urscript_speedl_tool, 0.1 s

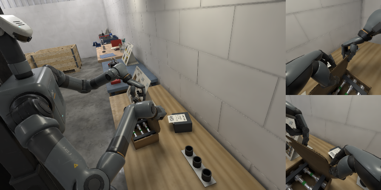R -5 542 709, -25 88 41, 84 0 54, 0, tips 17 38 123, 24 51 124, 6 44 68, -13 40 59. L -81 474 806, -1 93 -38, -100 1 6, 15, tips 17 -26 124, 26 -71 126, 6 -44 75, -13 -40 66. Base. Camera 1548, -6 48 88, 99 13 0

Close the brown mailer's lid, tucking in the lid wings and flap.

speedl(in_tool([0.004, -0.016, 0.003, 0.00, 0.00, 0.00]), a=5) # right
rq_move(255) # right
set_thumb([0.000, 0.000, 0.000]) # right
set_index([0.000, 0.000, 0.000]) # right
set_middle([0.000, 0.000, 0.000]) # right
set_ring([0.000, 0.000, 0.000]) # right
speedl(in_tool([0.017, 0.075, 0.057, 0.00, 0.00, 0.00]), a=5) # left
rq_move(221) # left
set_thumb([0.000, 0.000, 0.000]) # left
set_index([0.000, 0.000, 0.000]) # left
set_middle([0.000, 0.000, 0.000]) # left
set_ring([0.000, 0.000, 0.000]) # left
set_base([0.000, 0.000, 0.00])
